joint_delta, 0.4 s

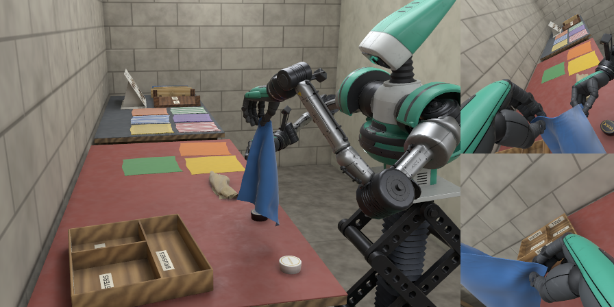R joints 25 73 -44 136 -1 -17 145, 436 -69 236, 19 95 -26, 98 -19 3, 0, tips 17 46 121, 22 57 125, 4 55 124, -13 53 122, -28 55 109. L joints 61 33 -22 108 89 -84 -9, 462 59 382, 4 -38 -92, -37 85 -37, 0, tips 15 -44 122, 22 -57 125, 4 -54 124, -12 -51 122, -27 -52 109. Torso joints 278. Base. Camera 741 1238 641, -15 -95 -28, -99 16 0

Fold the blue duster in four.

R729554340518745462256500t502515493i499487495m500496498r500500500l500500500 L464548506582429523632500t502482492i498514494m500504498r500499500l500500500 B500500500
